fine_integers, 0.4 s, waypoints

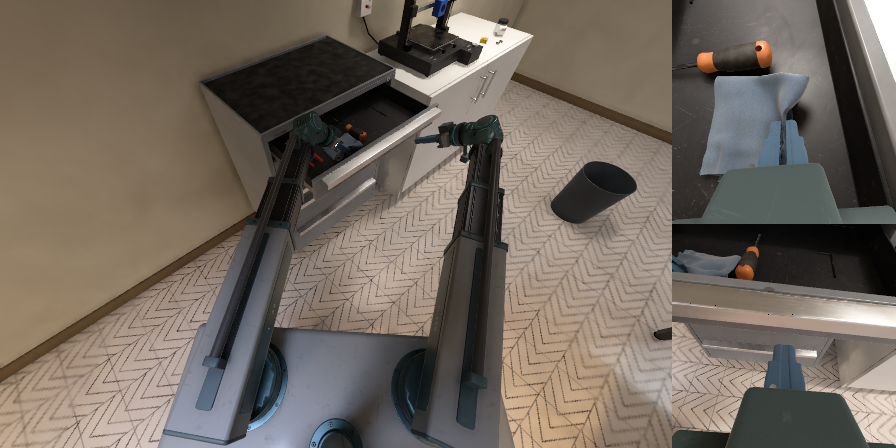R 807 -246 65, 56 57 -60, 72 -70 1, 0. L 785 12 30, 49 -46 -75, -70 -71 -2, 3. Camera 33 4 658, 56 3 -83, 6 -100 0
80683,-24578,6499,-23363,-9919,-11802,0,78491,1228,2959,25134,-10453,9712,345

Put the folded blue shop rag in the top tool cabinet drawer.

80683,-24583,6469,-23344,-9910,-11826,0,78367,1189,2899,25132,-10355,9545,0
